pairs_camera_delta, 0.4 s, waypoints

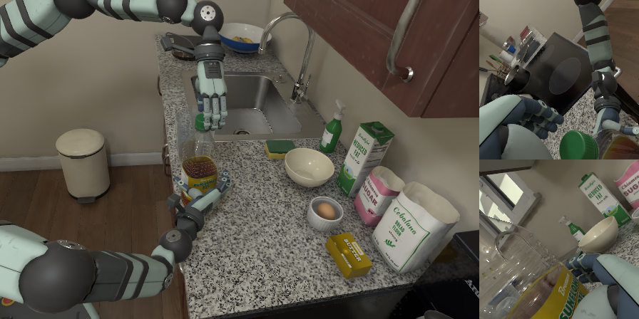R -95 39 840, -32 -69 65, 93 -10 35, 81, tips 12 -22 96, 18 101 97, 3 102 98, -10 102 95. L -76 -94 739, -14 77 62, -30 -63 72, 63, tips 13 -1 104, 17 -77 105, 4 -76 106, -11 -77 102. Camera 680, 13 -77 -62

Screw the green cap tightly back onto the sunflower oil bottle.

R: position x=+21 y=+33 z=-44 thumb thumb_x=+1 thumb_y=-1 thumb_z=-1 index index_x=+0 index_y=+0 index_z=+0 middle middle_x=+0 middle_y=-1 middle_z=+0 ring ring_x=+0 ring_y=+1 ring_z=+0 | L: position x=-13 y=-53 z=-11 rotation rx=+1.4 ry=-5.3 rz=-4.0 grip=-1 thumb thumb_x=+0 thumb_y=+0 thumb_z=+0 index index_x=+0 index_y=-1 index_z=+0 middle middle_x=+0 middle_y=+0 middle_z=+0 ring ring_x=+0 ring_y=+1 ring_z=+0
